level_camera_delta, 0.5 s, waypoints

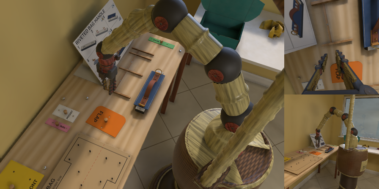R -102 1094 821, 1 100 0, 85 -1 -53, 30. Base. Camera 1172, 5 81 58, 100 -7 0

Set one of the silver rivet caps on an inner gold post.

R358525465499516501500 B500500500
